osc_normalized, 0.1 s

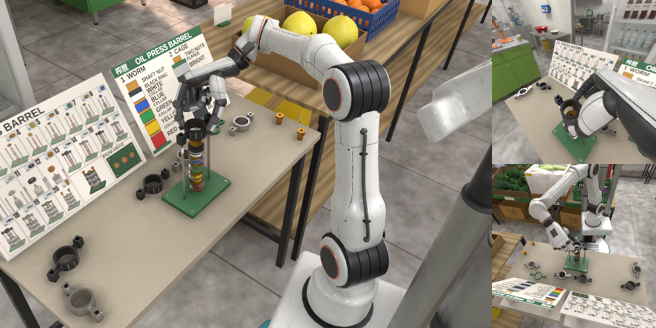R 541 -174 246, -13 57 -81, 98 22 0, 32, tips 22 29 176, 21 101 178, 9 64 89, -15 61 80, -31 59 73. Base. Camera 73 635 959, 27 -69 -67, -91 -41 6

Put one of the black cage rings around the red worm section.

[-0.001, 0.000, -0.017, 0.007, 0.001, 0.001, 0.76, 0.000, 0.000, 0.000, 0.000, 0.000, 0.000, 0.000, 0.000, 0.000, 0.000, 0.000, 0.000, 0.000, 0.000, 0.000, 0.000, 0.000, 0.000]
